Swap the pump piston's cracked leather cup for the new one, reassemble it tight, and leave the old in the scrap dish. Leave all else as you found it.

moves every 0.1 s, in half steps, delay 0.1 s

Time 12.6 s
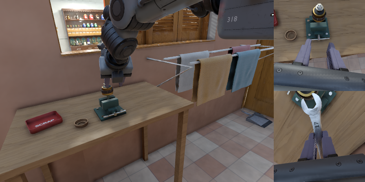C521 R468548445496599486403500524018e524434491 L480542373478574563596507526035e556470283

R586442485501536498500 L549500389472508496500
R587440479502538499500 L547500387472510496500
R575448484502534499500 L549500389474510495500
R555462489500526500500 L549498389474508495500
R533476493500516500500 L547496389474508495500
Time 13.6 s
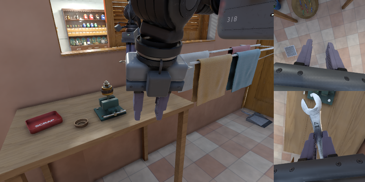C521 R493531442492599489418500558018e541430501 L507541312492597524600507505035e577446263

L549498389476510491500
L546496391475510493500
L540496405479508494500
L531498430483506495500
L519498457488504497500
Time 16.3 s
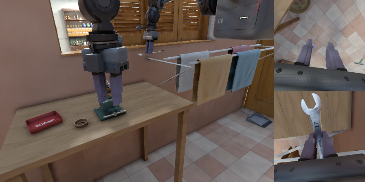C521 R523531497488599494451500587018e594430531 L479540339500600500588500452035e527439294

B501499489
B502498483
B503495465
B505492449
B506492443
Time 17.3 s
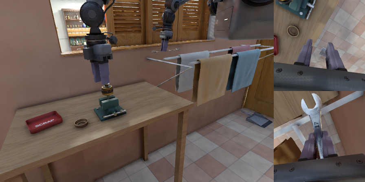C521 R549531521487599497475500597018e625430535 L467540379500600500573500432035e502439322

B504497467
B506495451
B508494443
B508494445
B506495455
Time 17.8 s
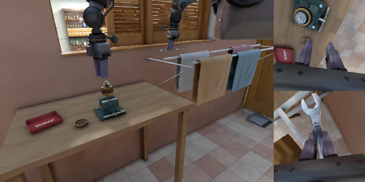C521 R567531531486599499490500600018e646430533 L463540404500600500561500421035e488439344

B503496472
B501498490
hold
hold
hold
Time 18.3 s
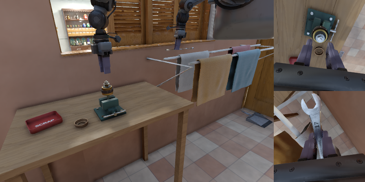C521 R575531535486599500497500600018e652430532 L463540415500600500556500417035e485439351

hold
hold
hold
L501520498
L501538498500502500500
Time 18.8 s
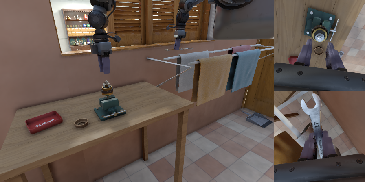C521 R575531535486599500497500600018e652430532 L463541415500600500556500417035e484440351

L501544498
L498540499500502500500e491528504
L501536498e490534499
L501528498e492528498
L500514500e496516501
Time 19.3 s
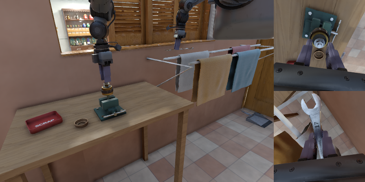C521 R575531535486599500497500600018e652430532 L463552415500600500554500416035e482448352

hold
hold
L500500500500500500474
hold
hold
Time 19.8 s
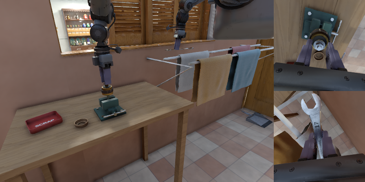C521 R575531535486599500497500600018e652430532 L463553415500600500554500416034e482449352

hold
hold
hold
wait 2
L500500500500456500500
L500500500500410500500
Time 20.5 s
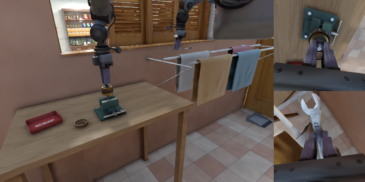C521 R575531535486599500497500600018e652430532 L463553415500600500565500424016e481449352

L500500500500394500500
L500500500500392500500
L500500500500392500500
L500500500500392500500e498514493
L500500500500394500500
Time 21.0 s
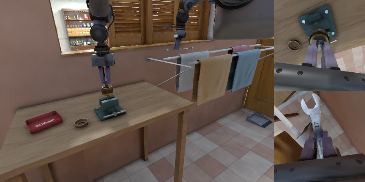C521 R575531535486599500497500600018e652430532 L463553415500600500599500516016e480455349

L500500500500394500500
L500500500500394500500e498510491
L500500500500392500500e500500500
L500500500500392500500
L500500500500394500500e501496498
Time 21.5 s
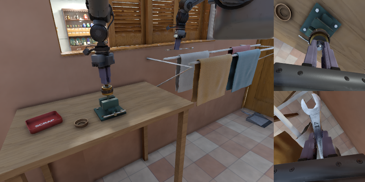C521 R575531535486599500497500600018e652430532 L463553415500600500538500593016e480458348

L500500500500394500500e501494504
L502500501500392500500
L502500501500392500500e500500500
L502500501500394500500e501490502
L502500501500394500500
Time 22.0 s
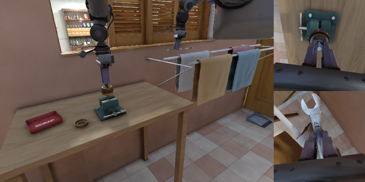C521 R575531535486599500497500600018e652430532 L463553415500600500441500581016e480457348

L502500501500394500500e500500500
L500500500500394500500e500498500
L499500502500392500500e501494504
L499500502500392500500e501494504
L499500502500394500500
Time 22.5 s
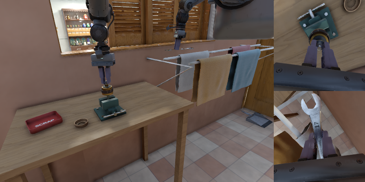C521 R575532535486599500497500600018e652430532 L463553415500600500400500492016e480457349

L499500502500392500500e500500500
L499500502500392500500e501494498
L499500502500394500500
L499500502500400500518
L499500502500432500500
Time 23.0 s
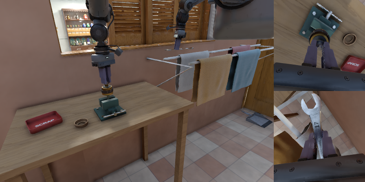C521 R575531535486599500497500600018e652430532 L463552415500600500453500412016e480459348

L500500500502468501500
hold
L500502500500498500500
hold
hold
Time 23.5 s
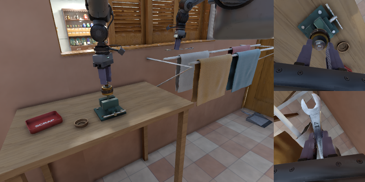C521 R575531535486599500497500600018e652430532 L463553415500600500467500406034e480460347

hold
hold
L500500500500548500500e501486502
L500500500500598500500
L499498502500614500500
L500500500500614500500e504476509
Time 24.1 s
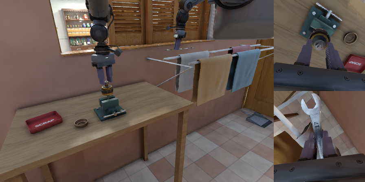C521 R575531535486599500497500600018e652430532 L463553415500600500420500440034e480458348

L500500500500614500500
L500500500500612500500
L500500500500612500500e504476507
L499498502500614500500
L500500500500614500500
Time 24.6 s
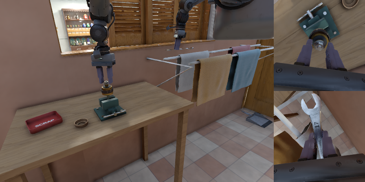C521 R575531535486599500497500600018e652430532 L463553415500600500410500543034e481451351

L500500500500614500500e501496498
L500500500500614500500
L500500500500614500500e500500500
L500500500502614501500
L500500500500614500500e500500500
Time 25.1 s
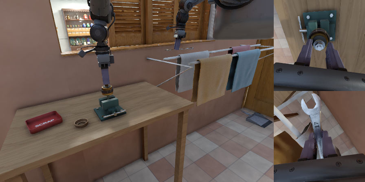C521 R575531535486599500497500600018e652430532 L463553415500600500507500600034e481450351

L500498500500614500500
L500500500500614500500e499504496
L500500500500614500500
L500502500500612500500e500498500
L499498502502614501500e499504496
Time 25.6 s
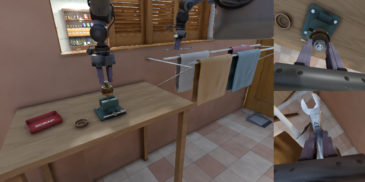C521 R575531535486599500497500600018e652430532 L463553415500600500586500550034e481449352

L500500500500614500500
L500500500500614500500e500502500
L500500500500614500500
L501502498500614500500e499502496
L500498500500606500475
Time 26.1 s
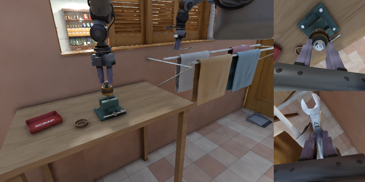C521 R575531535486599500497500600018e652430532 L463553415500600500584500446034e481450351

L500500500500570500500
L499500502500532500500
L500500500500510500500
L500500500500502500500
hold
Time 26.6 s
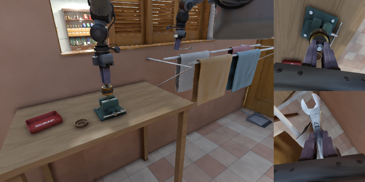C521 R575531535486599500497500600018e652430532 L463553415500600500562500421017e482449352

hold
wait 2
L500500500500452500500
L500500500500404500500
L500500500500388500500
L500500500500386500500
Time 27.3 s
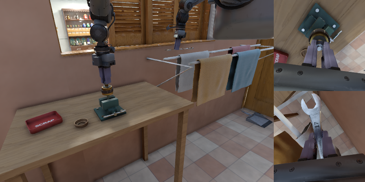C521 R575531535486599500497500600018e652430532 L463553415500600500595500468016e481452350

L500500500500386500500
L500500500500386500500
L500500500500386500500e498516493
L500500500500386500500e499508496
L500500500500386500500e500498500
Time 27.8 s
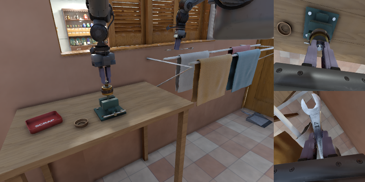C521 R575531535486599500497500600018e652430532 L463552415500600500573500569016e480458348

L500500500500386500500
L500500500500386500500e501492502
L500500500500386500500
L502500501500386500500e500500500
L502500501500386500500e500496500
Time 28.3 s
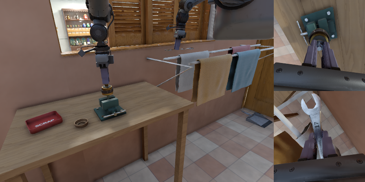C521 R575531535486599500497500600018e652430532 L463552415500600500472500596016e480457348

L502500501500386500500
L500500500500388500500e501498498
L500500500500386500500e501496504
L500500500500386500500e500502500
L500500500500386500500e500498500
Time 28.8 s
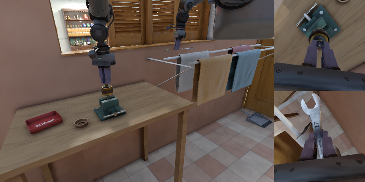C521 R575531535486599500497500600018e652430532 L463552415500600500402500521016e480457348

L500500500500386500500
L499500502500386500500e500498500
L499500502500386500500e501494498
L499500502500386500500
L500500500500394500518e498518493
